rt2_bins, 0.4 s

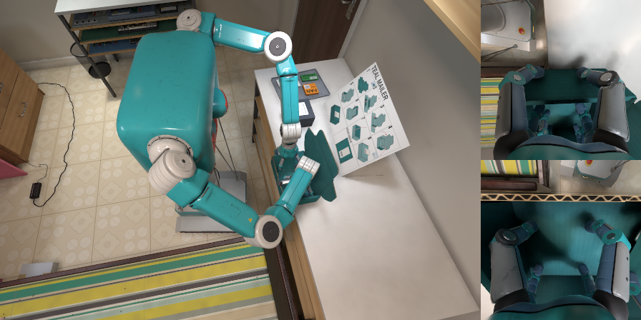R 448 -168 15, 0 0 -100, 55 83 1, 93, tips 0 -53 123, 53 0 123, 0 53 123, -53 0 123. L 415 -42 37, 8 -8 -99, 56 83 -3, 77, tips 0 41 123, 41 0 123, 0 -49 124, -45 0 123. Base. Camera 220 -542 1014, -1 46 -89, 100 0 -1

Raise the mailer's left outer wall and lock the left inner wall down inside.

0 128 128 128 128 128 128 68 128 128 128 128 128 128 128 128 128 128 128 128 128 128 128 128 128 128 140 128 124 128 124 128 128 128 129 128 128 128 127 128 128 128
